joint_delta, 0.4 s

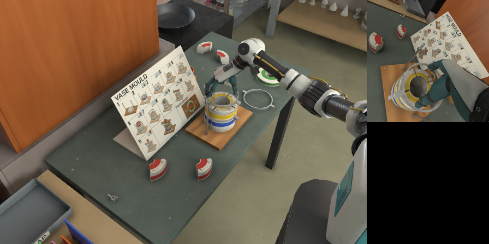R joints 32 49 63 69 -78 -51, 495 -547 181, 0 0 -100, 86 50 0, 96, tips 16 -7 125, 24 106 124, 7 106 126, -10 40 66, -22 39 60. Torso joints 444. Base. Camera 232 524 1148, 26 -64 -72, -93 -38 0

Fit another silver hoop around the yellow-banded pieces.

R520494455512495488500t502468484i500503499m497531487r500500500l501500500 B500500500
